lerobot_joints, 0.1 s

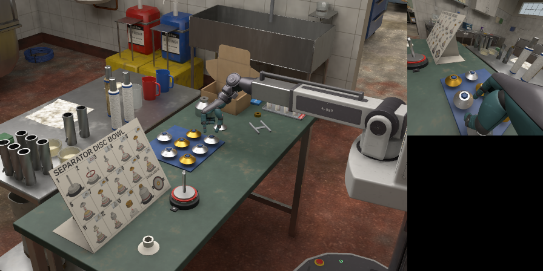R joints 14 86 160 42 -73 -42, 726 -23 100, -17 36 -92, 89 46 1, 17, tips 15 22 122, 15 72 123, 7 36 87, -9 31 78, -19 32 70. Torso joints 678. Base. Camera 96 1568 1077, 33 -80 -51, -92 -39 1
{"j1.pos": 14.3, "j2.pos": 86.3, "j3.pos": 159.5, "j4.pos": 42.0, "j5.pos": -72.9, "j6.pos": -41.5, "grip.pos": 18, "thumb_x.pos": 15.1, "thumb_y.pos": 22.1, "thumb_z.pos": 122.0, "index_x.pos": 14.9, "index_y.pos": 72.0, "index_z.pos": 123.1, "middle_x.pos": 6.5, "middle_y.pos": 36.2, "middle_z.pos": 86.8, "ring_x.pos": -8.6, "ring_y.pos": 31.1, "ring_z.pos": 78.4, "little_x.pos": -18.5, "little_y.pos": 32.0, "little_z.pos": 70.5, "t1.pos": 677.8, "forward.pos": 0.0, "left.pos": 0.0, "turn_left.pos": 0.0}

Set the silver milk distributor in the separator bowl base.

{"j1.pos": 18.4, "j2.pos": 86.5, "j3.pos": 180.6, "j4.pos": 42.0, "j5.pos": -75.7, "j6.pos": -44.5, "grip.pos": 17, "thumb_x.pos": 15.0, "thumb_y.pos": 22.8, "thumb_z.pos": 122.0, "index_x.pos": 14.9, "index_y.pos": 72.5, "index_z.pos": 123.1, "middle_x.pos": 6.1, "middle_y.pos": 36.3, "middle_z.pos": 86.8, "ring_x.pos": -8.6, "ring_y.pos": 31.2, "ring_z.pos": 77.9, "little_x.pos": -18.3, "little_y.pos": 32.8, "little_z.pos": 70.4, "t1.pos": 677.8, "forward.pos": 0.0, "left.pos": 0.0, "turn_left.pos": 0.0}
